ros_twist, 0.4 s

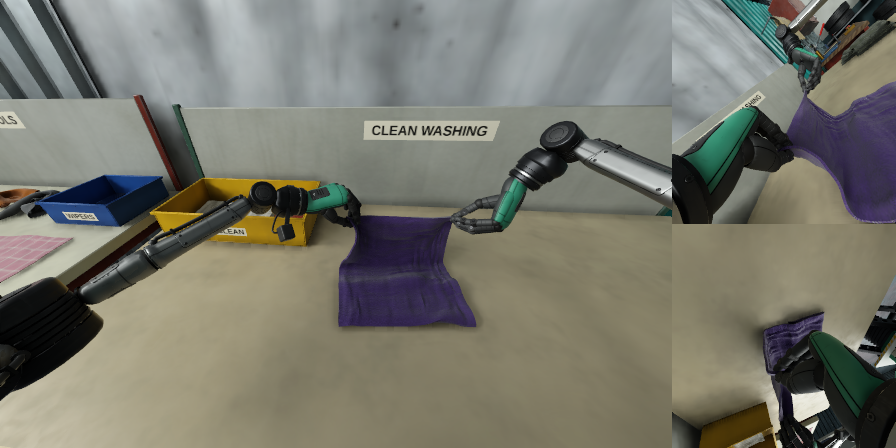R 646 -235 969, 43 75 -50, -61 -17 -77, 0, tips 14 41 124, 23 50 126, 3 50 126, -13 47 122, -28 49 110. L 630 15 963, 34 -49 -80, -26 77 -58, 0, tips 13 -36 125, 19 -53 126, 4 -50 126, -13 -47 122, -28 -49 110. Base. Head 6 24. Camera 172 9 1266, 82 9 -56, 10 -100 -2

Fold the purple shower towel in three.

right_twist: {linear: {x: 0.081, y: 0.009, z: -0.078}, angular: {x: 0.05, y: -0.18, z: -0.06}}
right_gripper: {position: 0.000}
right_thumb: {thumb_x: 0.000, thumb_y: 0.000, thumb_z: 0.000}
right_index: {index_x: 0.000, index_y: 0.000, index_z: 0.000}
right_middle: {middle_x: 0.000, middle_y: 0.000, middle_z: 0.000}
right_ring: {ring_x: 0.000, ring_y: 0.000, ring_z: 0.000}
right_little: {little_x: 0.000, little_y: 0.000, little_z: 0.000}
left_twist: {linear: {x: 0.079, y: 0.005, z: -0.079}, angular: {x: 0.02, y: 0.05, z: 0.29}}
left_gripper: {position: 0.000}
left_thumb: {thumb_x: 0.000, thumb_y: 0.000, thumb_z: 0.000}
left_index: {index_x: 0.000, index_y: 0.000, index_z: 0.000}
left_middle: {middle_x: 0.000, middle_y: 0.000, middle_z: 0.000}
left_ring: {ring_x: 0.000, ring_y: 0.000, ring_z: 0.000}
left_little: {little_x: 0.000, little_y: 0.000, little_z: 0.000}
cmd_vel: {linear: {x: 0.000, y: 0.000}, angular: {z: 0.000}}
head: {pan: 0.00, tilt: 0.00}
